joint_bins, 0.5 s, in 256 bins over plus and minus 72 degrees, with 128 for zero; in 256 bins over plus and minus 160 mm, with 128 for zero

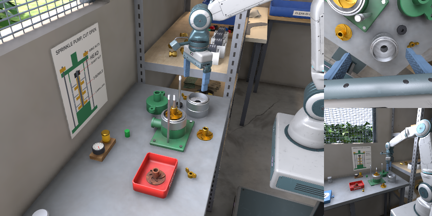R joints 5 10 14 107 -3 63 -37, 487 57 160, 0 0 -100, 73 -68 0, 107. Torso joints 441. Base. Camera 303 912 629, 28 -78 -56, -94 -34 1

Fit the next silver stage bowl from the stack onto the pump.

132 131 125 139 128 113 121 249 128 128 128 128
